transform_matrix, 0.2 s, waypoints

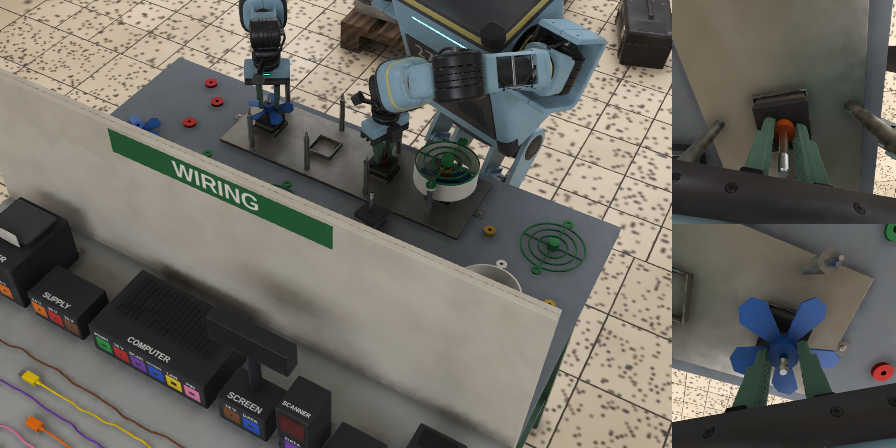R 397 -322 89, 0 0 -100, 76 -65 0, 29. L 299 -7 63, 0 -1 -100, -100 8 0, 21. Base. Camera 1425 1036 1445, -47 -50 -73, -74 67 1
right matrix: 0.646 0.763 0.001 0.397 0.763 -0.646 0.000 -0.322 0.001 0.001 -1.000 0.089; gripper: 0.029
left matrix: -0.084 -0.996 -0.003 0.299 -0.996 0.084 -0.005 -0.007 0.006 0.002 -1.000 0.063; gripper: 0.021
base: 0.000 0.000 0.000

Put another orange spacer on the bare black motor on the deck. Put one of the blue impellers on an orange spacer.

right matrix: 0.646 0.764 0.001 0.397 0.764 -0.646 0.000 -0.322 0.000 0.001 -1.000 0.087; gripper: 0.040
left matrix: -0.084 -0.996 -0.010 0.299 -0.996 0.084 -0.003 -0.007 0.004 0.009 -1.000 0.063; gripper: 0.034
